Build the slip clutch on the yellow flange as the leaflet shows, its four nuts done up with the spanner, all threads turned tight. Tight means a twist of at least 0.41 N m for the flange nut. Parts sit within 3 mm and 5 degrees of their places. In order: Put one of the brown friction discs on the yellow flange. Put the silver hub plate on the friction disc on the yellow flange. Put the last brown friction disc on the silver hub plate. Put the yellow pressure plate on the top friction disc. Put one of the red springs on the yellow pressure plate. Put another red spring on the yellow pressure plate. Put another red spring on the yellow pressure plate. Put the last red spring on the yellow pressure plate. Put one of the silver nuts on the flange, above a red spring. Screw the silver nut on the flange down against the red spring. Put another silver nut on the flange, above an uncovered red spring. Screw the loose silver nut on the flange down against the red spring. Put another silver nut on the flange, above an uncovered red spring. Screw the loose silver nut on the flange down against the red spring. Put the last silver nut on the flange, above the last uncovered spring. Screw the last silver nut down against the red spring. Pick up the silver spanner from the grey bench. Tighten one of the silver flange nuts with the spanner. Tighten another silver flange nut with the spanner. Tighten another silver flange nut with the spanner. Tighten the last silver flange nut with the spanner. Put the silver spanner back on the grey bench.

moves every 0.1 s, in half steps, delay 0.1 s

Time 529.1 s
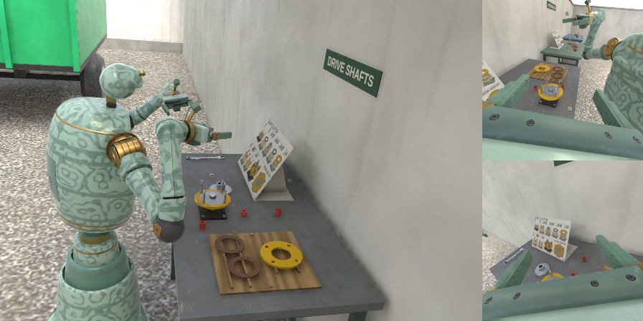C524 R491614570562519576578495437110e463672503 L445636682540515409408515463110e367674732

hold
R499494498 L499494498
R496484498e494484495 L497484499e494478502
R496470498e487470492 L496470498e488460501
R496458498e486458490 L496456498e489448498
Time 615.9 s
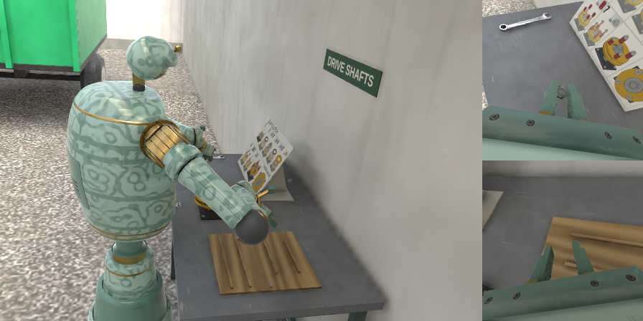C524 R549696562558570541557501418033e522643469 L481685668530571564591499459016e405642674

B499513482
L497500502 B498522469
B498530457
B498537447
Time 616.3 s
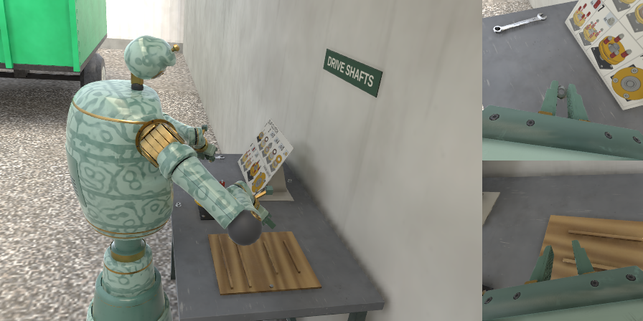C524 R546696559560570538552501415033e515643468 L484685669533571562589499454016e408642679

B498543438
B497547433
B497550428
B498550427
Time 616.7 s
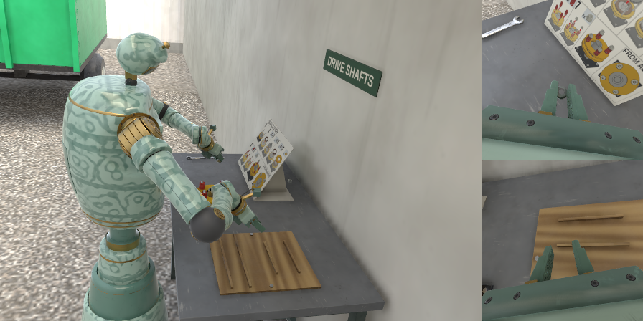C524 R536696552566570526536501407033e490643468 L495685671543571555579499439016e422642694

B498550428
B498548432
B498545436
B498539445
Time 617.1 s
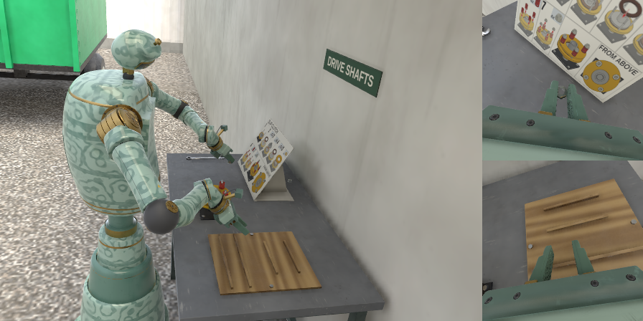C524 R523696545570570511515501401033e459643473 L508685670554571545564499423016e442642709

B498532454
B498524465
B498515477
B499507490
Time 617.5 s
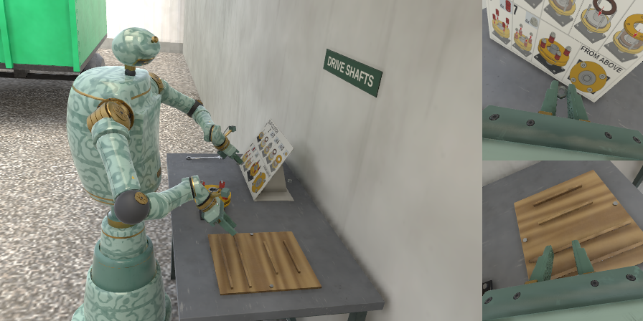C524 R514696543571570501501500400033e440643480 L517685669560571536552499415016e457642716

B498504494
B494507487
B488513475
B483520464
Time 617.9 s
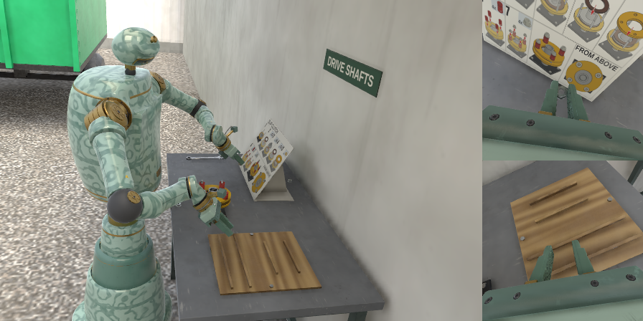C524 R511696541571571499497501400033e435643482 L518685667561571534549500413016e460642717

B479525455
B476529447
B474533440
B472536436
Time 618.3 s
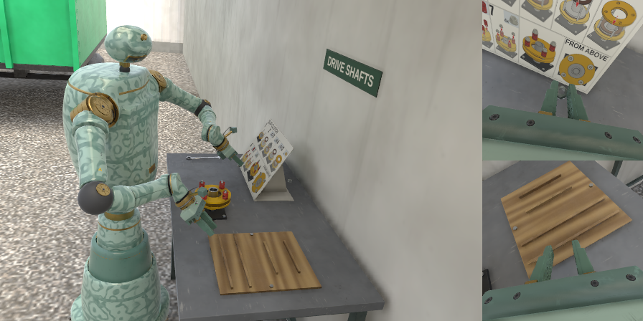C524 R494696539570570489485501401033e411643490 L517685662565571526538499407016e466642719

B471538433
B470538433
B471537434
B473535437
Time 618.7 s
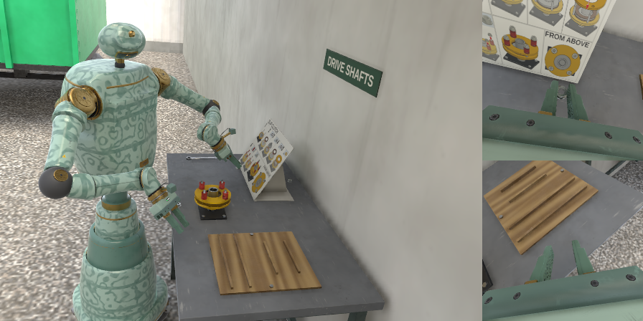C524 R468696539567570476465501406033e377643507 L516685655569571513519499402016e477642721

B475532443
B477529449
B481524457
B485518467
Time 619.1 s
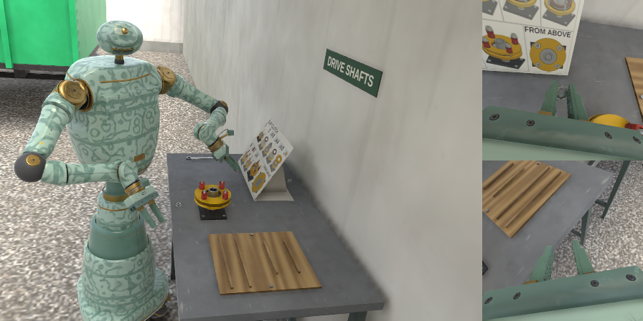C524 R445696543561570464449501414033e350643527 L513685649570571500501499400016e486642720

B489512478
B494506489
hold
hold
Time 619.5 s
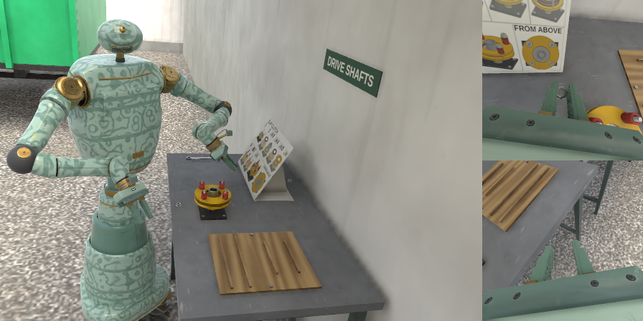C524 R436696546559570460443500418033e340643537 L512685647570571495494499400016e490642720

hold
hold
hold
hold
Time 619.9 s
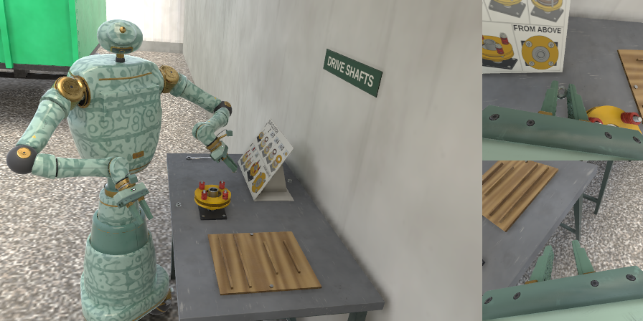C524 R436696546559570460443501418033e340643537 L512685647570571495494499400016e490642720

hold
L488490482501512502500
L472480463501524504500
L456474447501534504500
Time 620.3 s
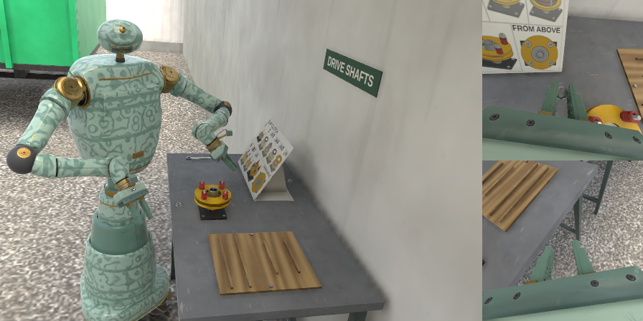C524 R436696546559570460443500418033e340643537 L511685645570571493490500400016e490642719

L445474438499538503500
L443482445499538498500
L444492461498534497500
L458506478498524497500
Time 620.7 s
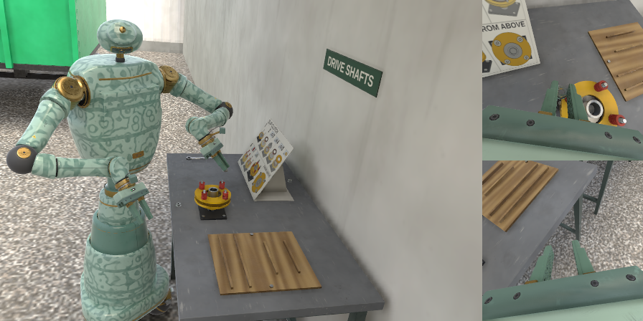C524 R436696546559570460443501418033e340643537 L500680633564572475464500407016e491642715

L473516489499516498500
L487512495
hold
hold
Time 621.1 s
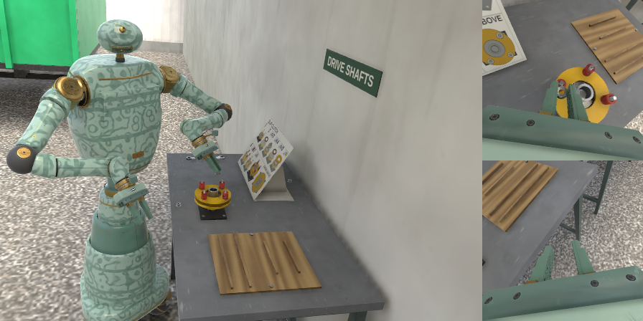C524 R436696546559570460443501418033e340643537 L494682630562571466452499412016e491643714

hold
L514504493
L529508485
L529516485500502500500
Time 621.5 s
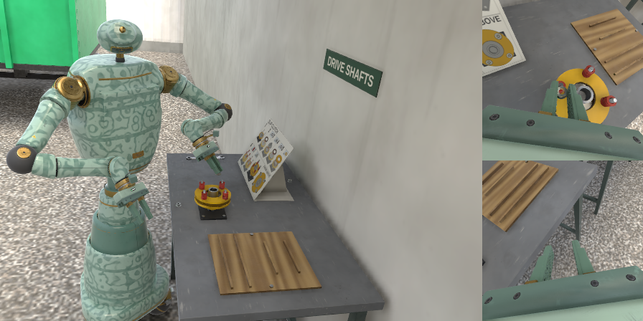C524 R436696546559570460443501418033e340643537 L496683629562571466452499412016e491643714

L519520489
L510520493
L502518499
L498516501
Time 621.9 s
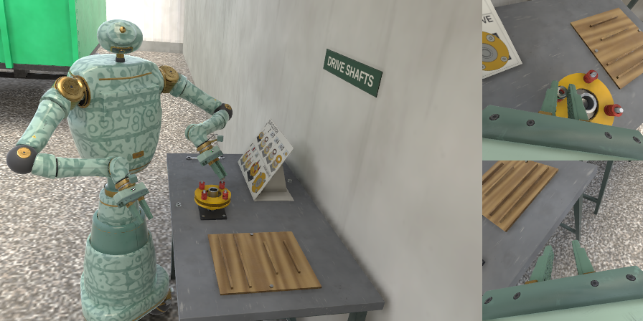C524 R436696546559570460443500418033e340643537 L500687626561571466452499412016e491643713

L498514501
L500508500
hold
hold
L500504500500500500513
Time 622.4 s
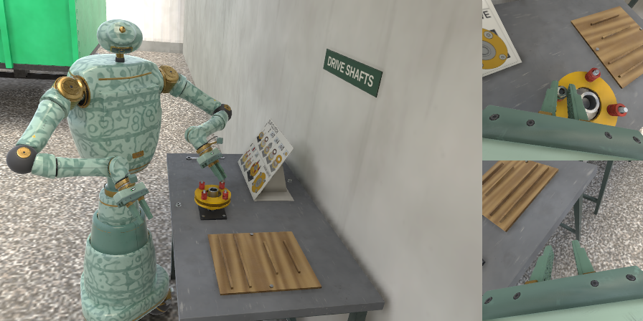C524 R436696546559570460443501418033e340643537 L500689627562571465452499412016e490644713

hold
hold
hold
L500498500501496502500
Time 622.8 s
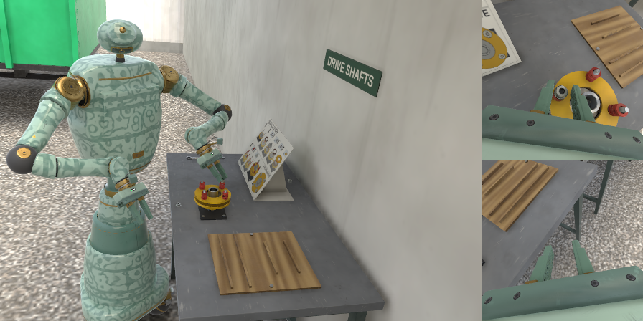C524 R436696546559570460443501418033e340643537 L500689626562571465452499412029e490644713

L501496502505474511500
L501496502508450522500
L501498502507438524500e491520431
L502500503505434525500
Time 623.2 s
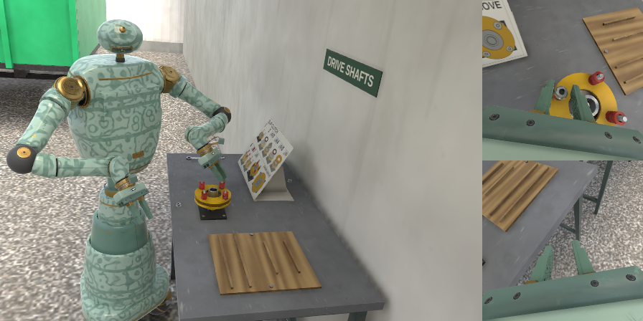C524 R436696546559570460443500418033e340643537 L500689627561577479469499405029e490647707

L501500504502432528500
L499500506498430528500e504488449
L499500506495426528500
L497502507491424526500
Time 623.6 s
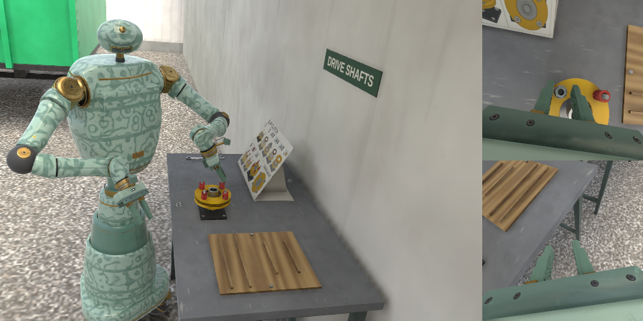C524 R436696546559570460443500418033e340643537 L500689627546588508519498402029e489647694

L497502507487420523500
L496500508484416523500
L495500506479412519500
L492502503479410515500e506494520
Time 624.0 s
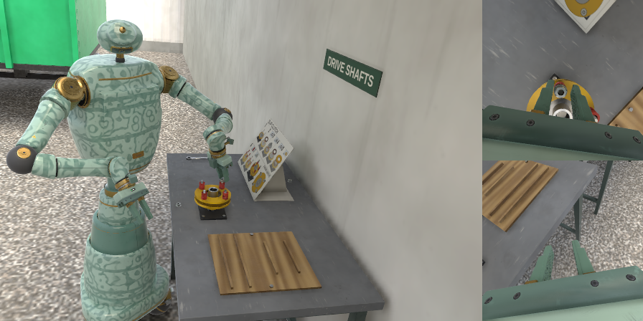C524 R436696546559570460443501418033e340643537 L500690629520596519572499430029e492641690

L492502498478406510500e503500525
L492502496477400506500
L495500493478398500500
L498500494483394497500
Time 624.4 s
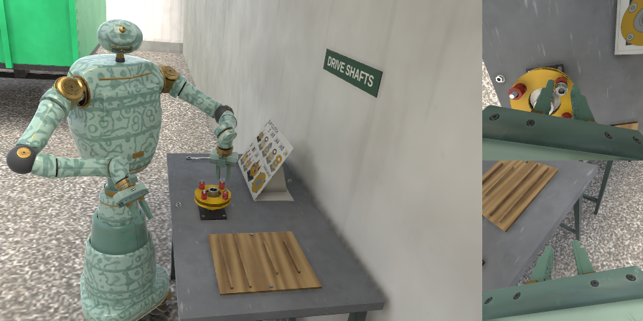C524 R436696546559570460443501418033e340643537 L498690628501600509600500494029e493640695

L498500494489392495500e501500516
L499500496493390497500
L499500498496388498500
L500498500499386498500
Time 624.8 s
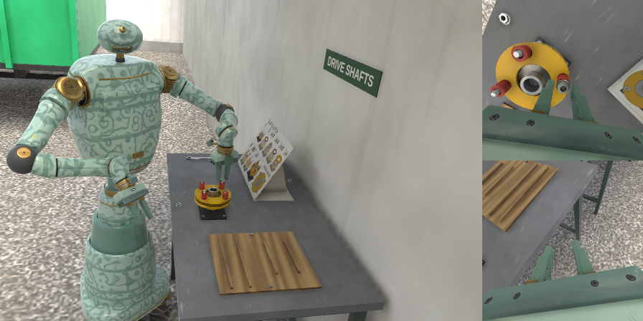C524 R436696546559570460443501418033e340643537 L498690627499600500573501569029e494639699

L499500503500386500500
L500498500500388500500
L500498500500388500500e503492501
L498498501500396500500
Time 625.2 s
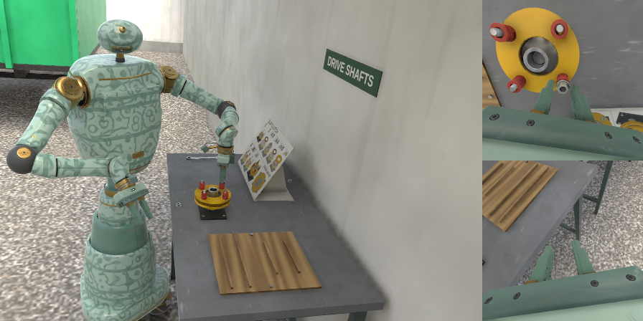C524 R436696546559570460443501418033e340643537 L498690627500600500496500600029e495636700

L498500501500434500500
L500500500500474500500
hold
hold
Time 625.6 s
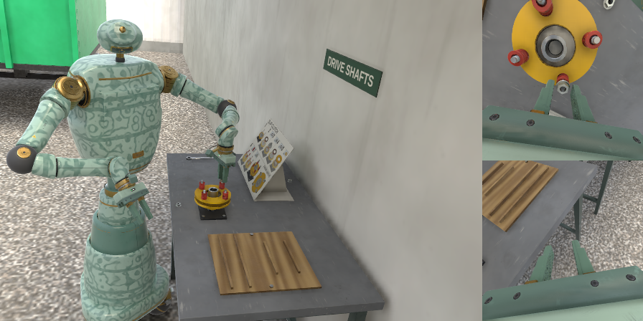C524 R436696546559570460443500418033e340643537 L498690627499600500448500585029e496635700

hold
L498500501500502500484
hold
hold
hold
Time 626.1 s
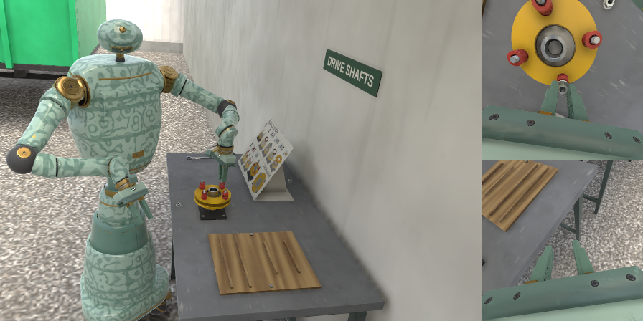C524 R436696546559570460443501418033e340643537 L498690627499600500448500586016e496635700

L500500500499508498500
L500500500499548498500
L500500500500592500500
L500500500500614500500
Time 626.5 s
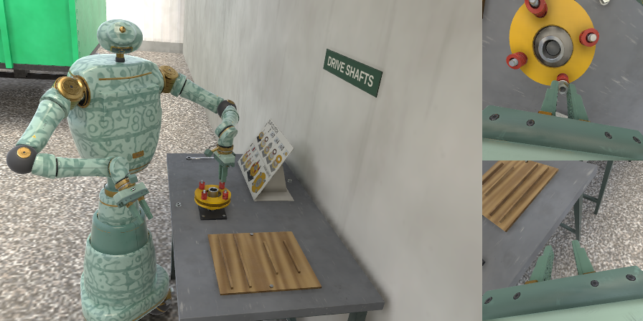C524 R436696546559570460443501418033e340643537 L498690627500600499462500592016e496635700

L500500500500618500500e493518500
L500500500500618500500
L499500498500618500500
L499500498501616502500
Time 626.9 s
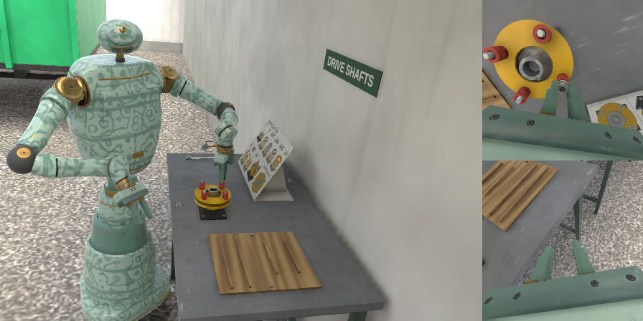C524 R436696546559570460443501418033e340643537 L498690627500600499546501589016e494638700

L499500498501618502500e491518497
L499500498500618500500
L499500498498620501500
L499500498498618501500
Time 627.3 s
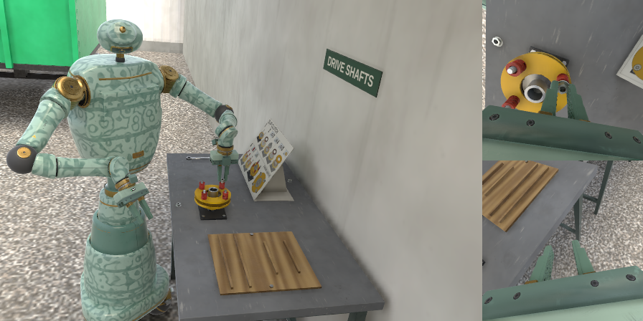C524 R436696546559570460443500418033e340643537 L498690627500600500598500521016e493641700

L499500498500618500500e491518497
L499500498500618500500
L499500498498618501500
L499500498498618501500e489518495
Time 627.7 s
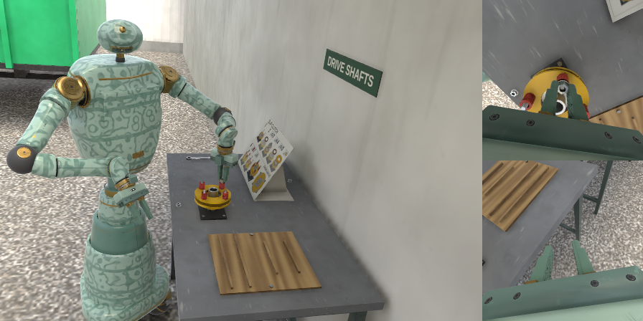C524 R436696546559570460443500418033e340643537 L498691627500600500578500437016e491644699

L499500498500618500500
L497500499500618500500
L497500499500618500500e489518495
L497500499500618500500
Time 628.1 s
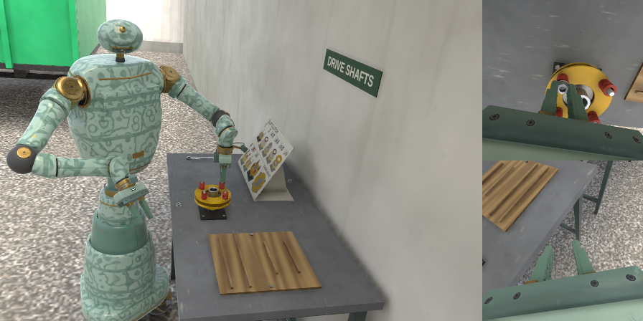C524 R436696546559570460443500418033e340643537 L498691627500600499501499400016e489647699

L497500499500618500500
L497500499501620502500e485518493
L497500499501618502500
L497500499498618501500
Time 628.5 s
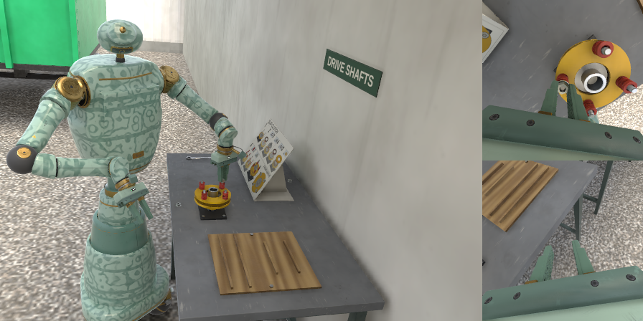C524 R437696546559570460443500418033e340643537 L498691627500600500423500436016e487651697

L497500499498618501500e487518495
L497500499501618502500
L497500499501610502500e484518491
L497500499498570501500
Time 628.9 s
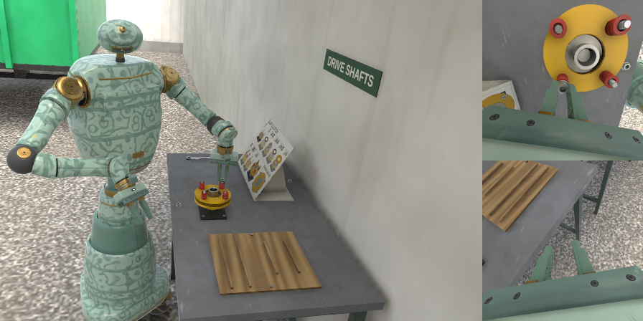C524 R436696546559570460443500418033e340643537 L498691627500600500402500519016e484654696

hold
L499498498500504500500
hold
hold
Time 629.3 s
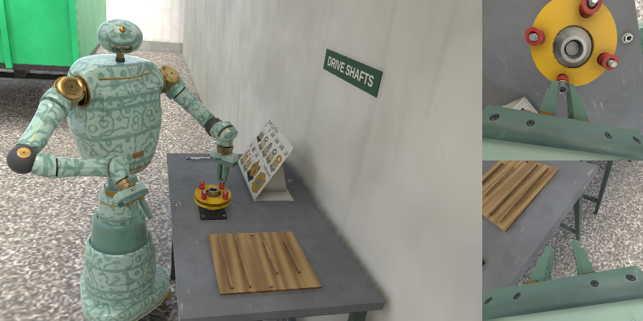C524 R436696546559570460443500418033e340643537 L498691627500600499412500548016e483656695

L499498498500500500510
hold
hold
L498500501
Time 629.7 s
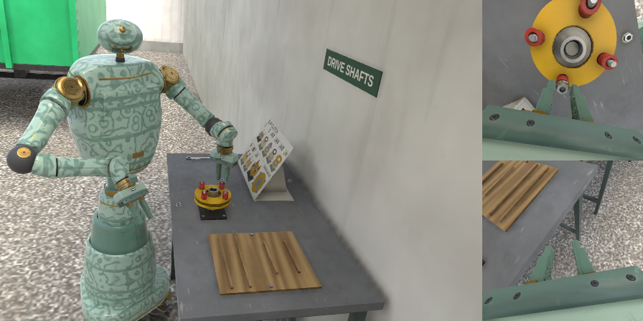C524 R436696546559570460443501418033e340643537 L498691627500600499413500549026e483656695

L499500503500490500500
L501500502500450500500
L500500500500408500500
L500500500500388500500e513486508
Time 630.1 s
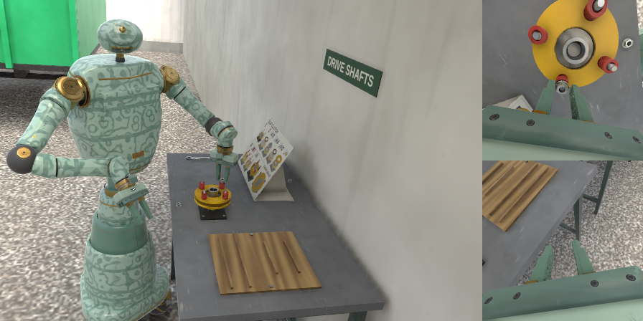C524 R436696546559570460443501418033e340643537 L498691627500600499406500534026e483655696

L499498503500384500500
L498498501500384500500
L500498500499384498500e509486506
L500500500500384500500
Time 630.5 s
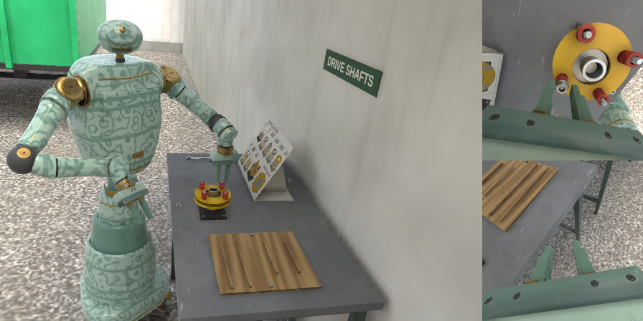C524 R436696546559570460443501418033e340643537 L498691627499600499412499452026e487651697

L498500501500384500500
L501498502500384500500e509488503
L500498500500386500500
L500498500500386500500
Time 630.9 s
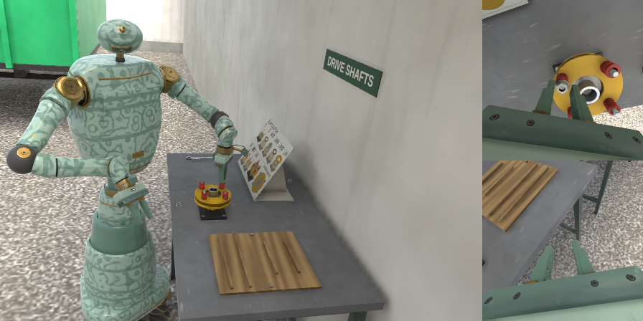C524 R436696546559570460443501418033e340643537 L498691627500600499481499402026e488649698

L498498501500384500500
L499500503500384500500e507488503
L500500500500382500500
L500498500500384500500
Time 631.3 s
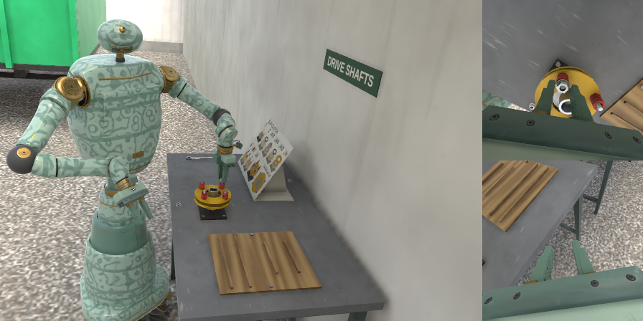C524 R436696546559570460443501418033e340643537 L498691627500600499563500422026e491645699

L500498500500384500500
L498500501500384500500
L500498500500382500500e506490501
L500498500500384500500
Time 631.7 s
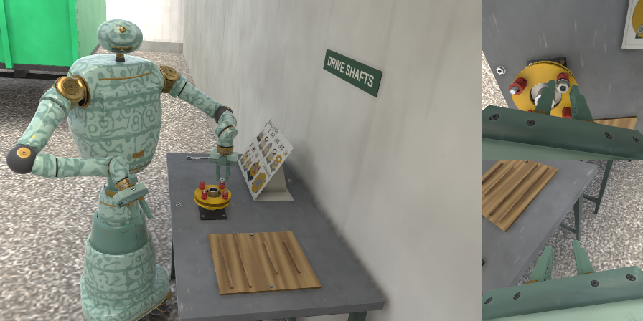C524 R436696546559570460443501418033e340643537 L498691627500600499600500498026e493642700

L500500500500386500500
L498500501500382500500
L498498501500384500500
L501498502500384500500e506490501
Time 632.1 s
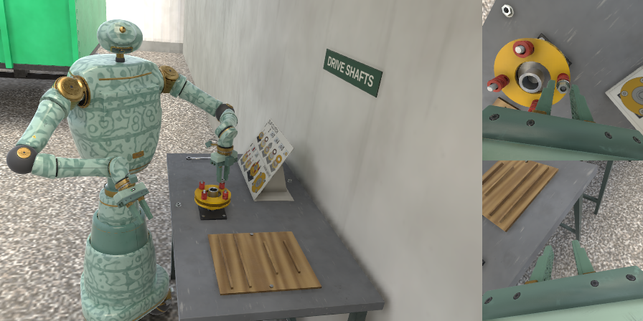C524 R436696546559570460443501418033e340643537 L498691627500600499566501575026e494639700

L501498502500390500500
L498500501500432500500
L497500499500476500487
hold
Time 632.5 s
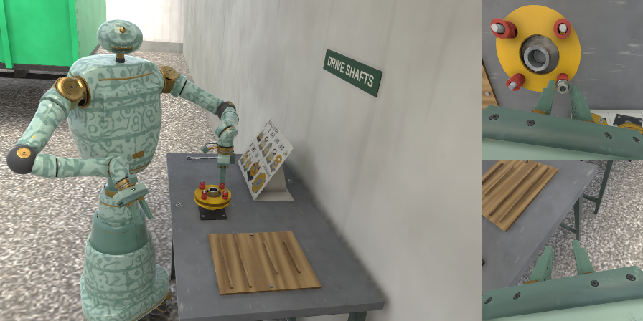C524 R436696546559570460443501418033e340643537 L498691627500600500499500600026e495637700

L500498500
hold
L500498500498508501500
L500498500498548501500
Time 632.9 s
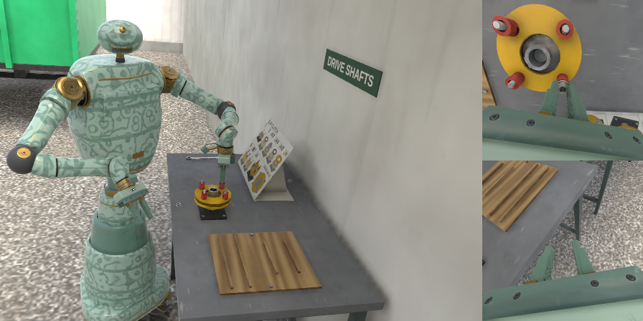C524 R436696546559570460443500418033e340643537 L498691627500600500497500600016e495636700

L500498500500592500500
L499498498500614500500
L499498498500616500500e490518500
L499498498500616500500
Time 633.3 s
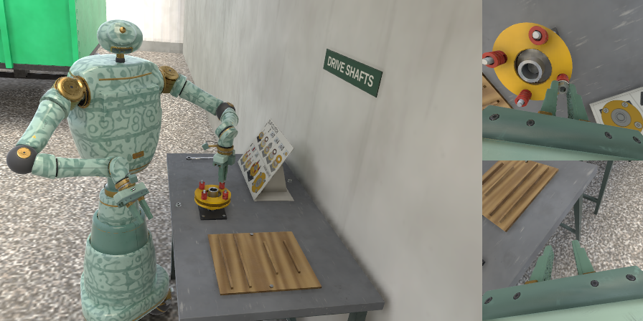C524 R436696546559570460443500418033e340643537 L498691627500600500552500585016e494638700

L499498498500616500500
L499498498498616501500
L499498498498616501500e492518498
L499498498500618500500
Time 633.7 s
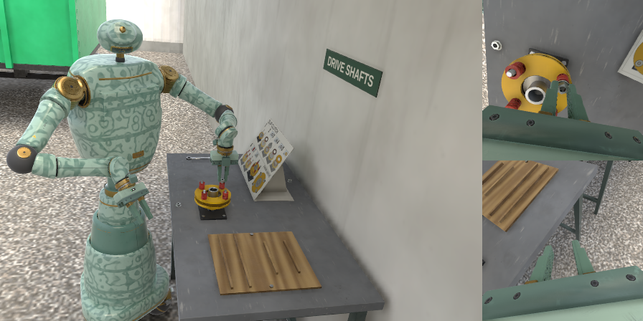C524 R436696546559570460443500418033e340643537 L498691627500600499599500516016e493641700

L499498498500616500500
L499498498500616500500
L499498498500616500500e491518497
L499498498498616501500
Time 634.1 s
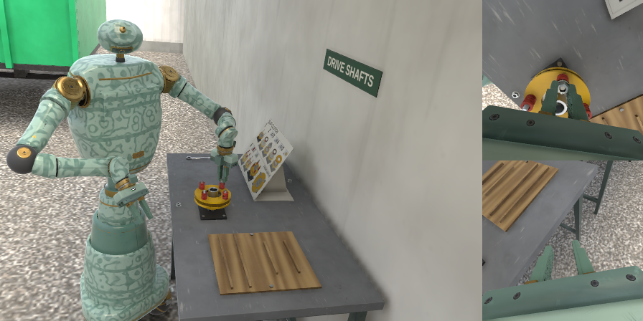C524 R436696546559570460443500418033e340643537 L498691627500600500575500434016e491644699

L499498498498616501500
L497498499500616500500e489516495
L497498499500616500500
L497498499500616500500
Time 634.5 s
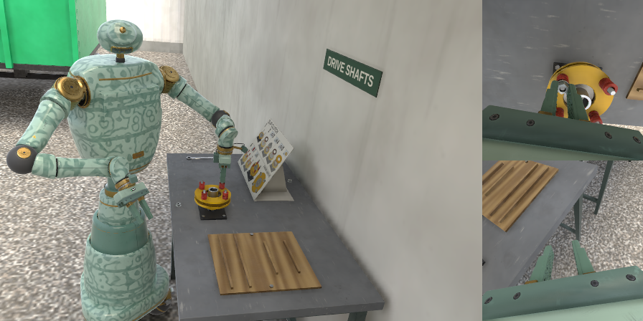C524 R437696546559570460443500418033e340643537 L498691627500600499498499400016e489648699

L497498499500616500500e488516494
L497498499500616500500
L497498499498618501500
L497498499501618502500e487516492
